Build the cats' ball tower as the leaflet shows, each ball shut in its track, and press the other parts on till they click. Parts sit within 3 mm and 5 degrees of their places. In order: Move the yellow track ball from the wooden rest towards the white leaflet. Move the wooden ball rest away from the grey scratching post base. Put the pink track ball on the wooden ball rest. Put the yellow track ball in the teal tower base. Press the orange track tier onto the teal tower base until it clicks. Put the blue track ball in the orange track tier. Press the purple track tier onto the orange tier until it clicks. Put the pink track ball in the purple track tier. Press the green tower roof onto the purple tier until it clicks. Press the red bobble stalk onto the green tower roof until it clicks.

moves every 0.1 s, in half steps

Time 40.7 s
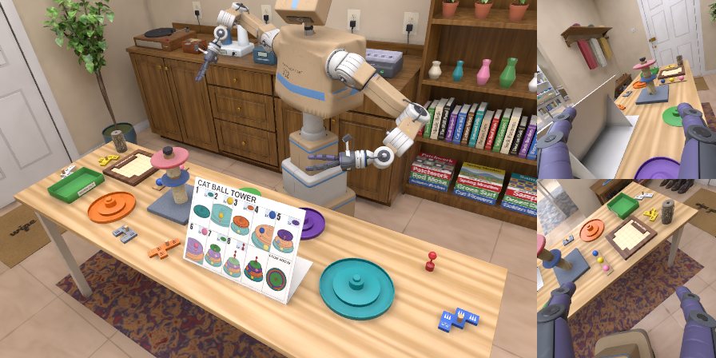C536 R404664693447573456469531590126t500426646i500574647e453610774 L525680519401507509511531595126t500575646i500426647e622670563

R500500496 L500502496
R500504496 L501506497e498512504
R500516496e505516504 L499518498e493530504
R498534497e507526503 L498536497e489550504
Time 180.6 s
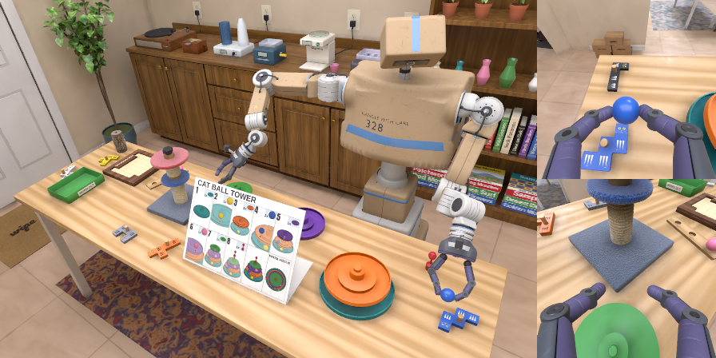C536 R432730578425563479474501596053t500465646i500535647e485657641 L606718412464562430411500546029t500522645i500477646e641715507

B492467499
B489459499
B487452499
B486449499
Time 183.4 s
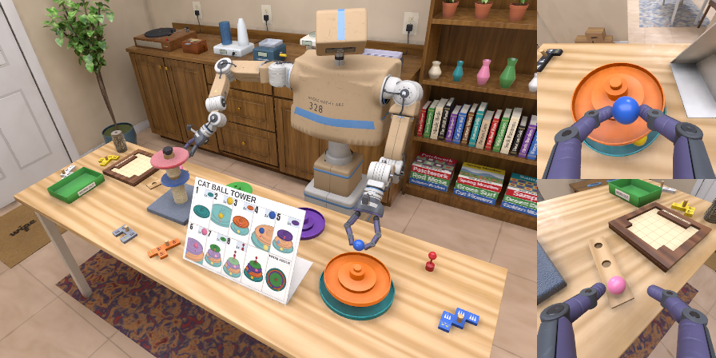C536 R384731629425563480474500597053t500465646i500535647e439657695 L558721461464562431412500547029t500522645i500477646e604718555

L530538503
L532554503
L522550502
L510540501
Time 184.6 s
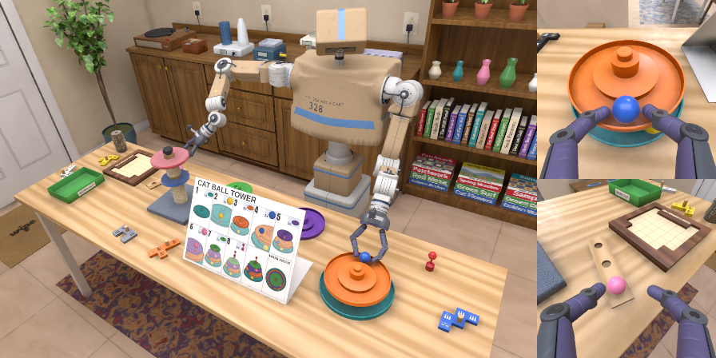C536 R384731629425563480474500597053t500465646i500535647e438656695 L563734461463562431412500547044t500531646i500470646e602721563

Lt500505500i500496500
Lt500501500
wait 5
L500496504
L499494506
L497492506
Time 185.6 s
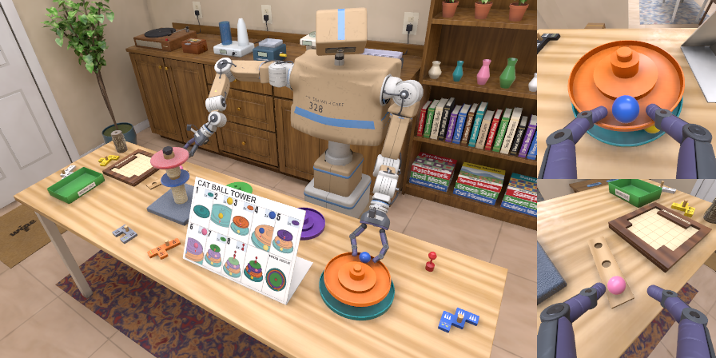C536 R384731629425563480474500597053t500465646i500535647e439656695 L563734462463562431412500547049t500534646i500467646e603721564

hold
hold
L502494504t500501500i500498501
L505480510t500503500i500497501
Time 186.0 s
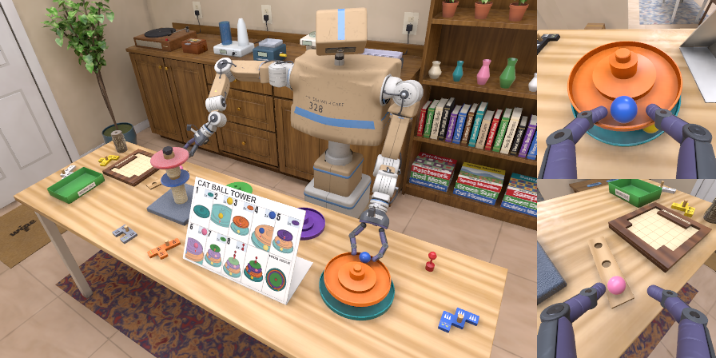C536 R384731629425563480474500597053t500465646i500535647e439656695 L563733462463562431412500547050t500534646i500467646e603721564

L506464518i500497500
L503446530
L502438540
L501456530500502500500e512502497
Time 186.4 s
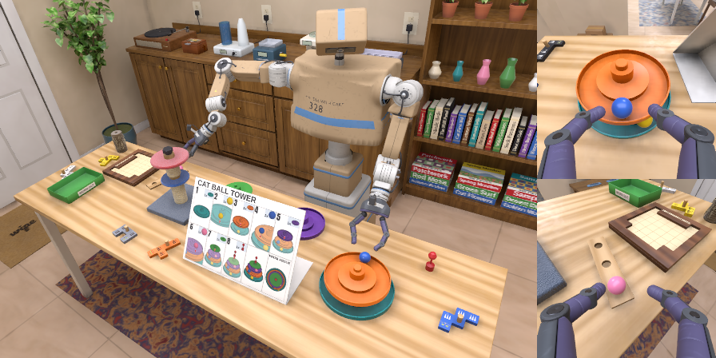C536 R384731629425563480474500597053t500465646i500535647e439656695 L564724468463562431412500547055t500536646i500464646e603721564

Le515502490
hold
L491496515500504500500t500504500i500496500e502502502
L471494547500512500500e479504528
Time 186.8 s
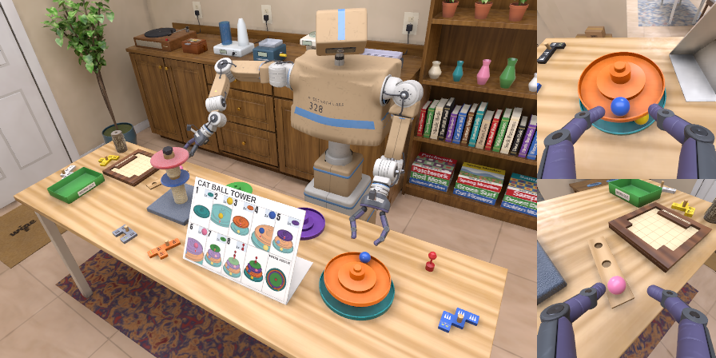C536 R384731629425563480474500597053t500465646i500535647e439657695 L564722470463562431412500548057t500537646i500464646e606721563

L455494577500520500500e465506554
L446500588500522500500e466504562
L444506588500522500500
L442510586500522500500
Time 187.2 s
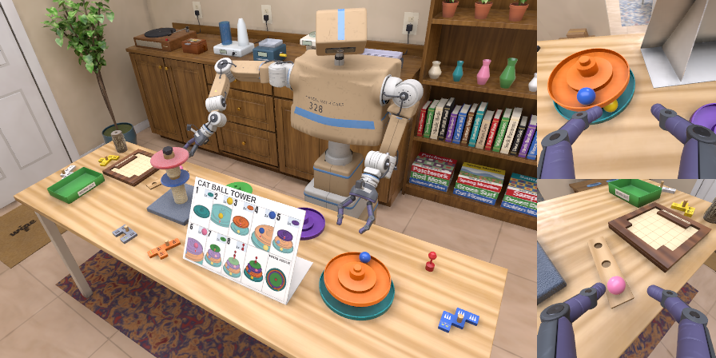C536 R384731629425563480474501597053t500465646i500535647e439657695 L554722486453562437420501560063t500540646i500461646e602723574

L439510589500524500500
L440510586500522500500
L438508587500522502500
L438510587500524502500
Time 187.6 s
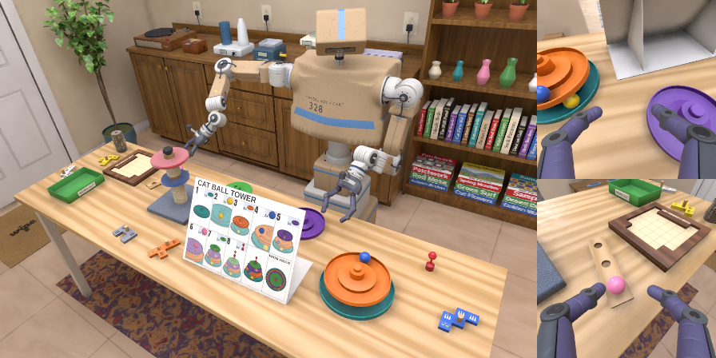C536 R384731629425563480474500597053t500465646i500535647e439657695 L542724504444562445430501571063t500540646i500461646e610725579

L437508589500524502500
L439510589500522500500
L447510578502520500500
L458510564502516500500
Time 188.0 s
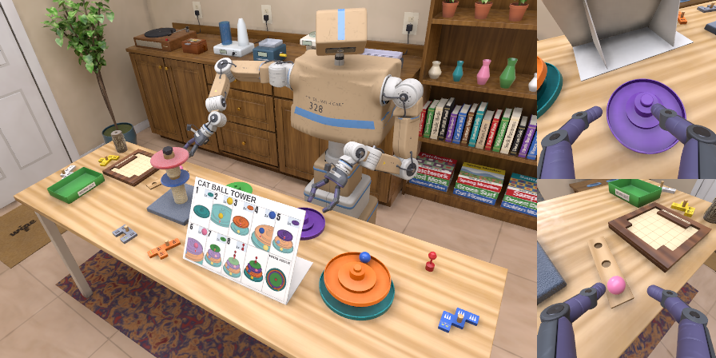C536 R384731629425563480474500597053t500465646i500535647e439657695 L530726521437562453441501581063t500540646i500461646e621725569

L469506547502512502500e511492469
L486504523500506500500e506494481
Le497502506
hold
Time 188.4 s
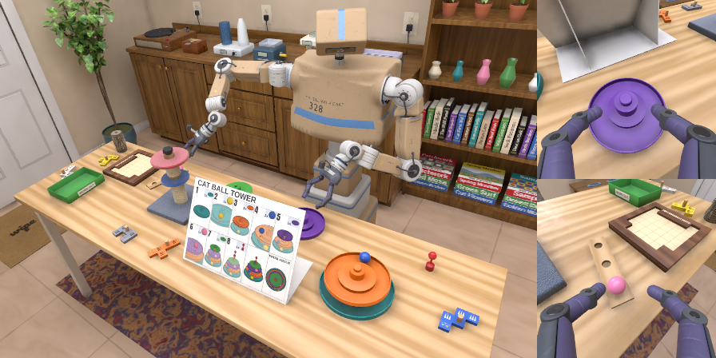C536 R384731629425563480474500597053t500465646i500535647e439657695 L526727527434562457446500584063t500540646i500461646e622723564

hold
L492510497
L483526492
L477540486e511484453
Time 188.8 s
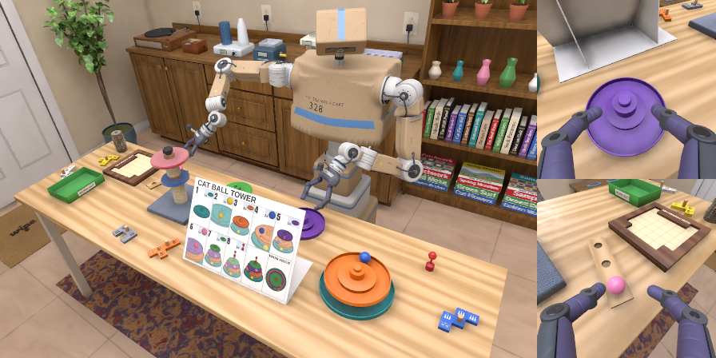C536 R384731629425563480474501597053t500465646i500535647e439657695 L524730526435562457445500584063t500540646i500461646e623722561

L472548485e504486463
L475544486
L481534490t500495500i500505500
L485524493
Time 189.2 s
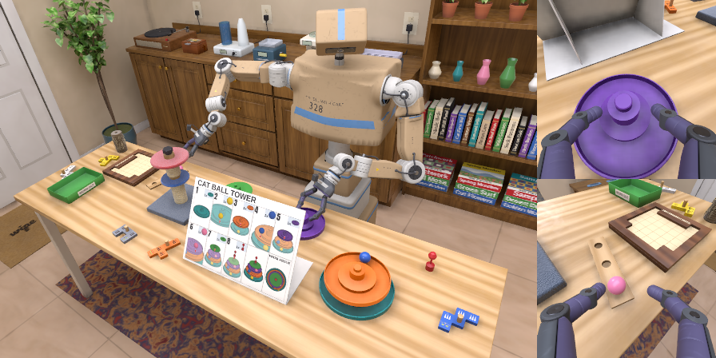C536 R384731629425563480474500597053t500465646i500535647e439657695 L519739523435562457445500584061t500539646i500461646e622720556

L489518495t500495500i500505500
L494510497t500495500i500505500
Lt500495500i500505500
Lt500495500i500505500
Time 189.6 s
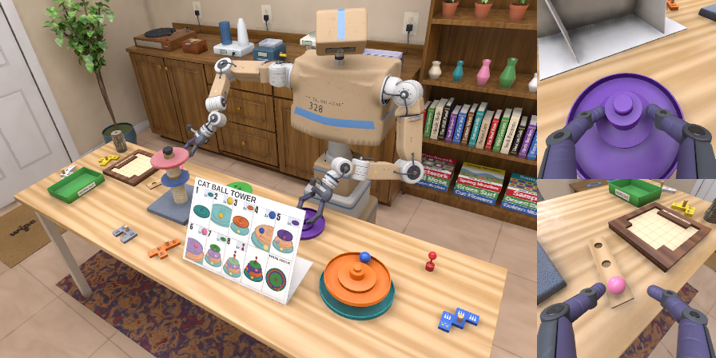C536 R384731629425563480474500597053t500465646i500535647e439657695 L518742522434562457445500584049t500532646i500467646e621720556

Lt500495500i500505500
Lt500495500i500505500
L500494502t500498500i500500501
L500478502t500489497i500516496
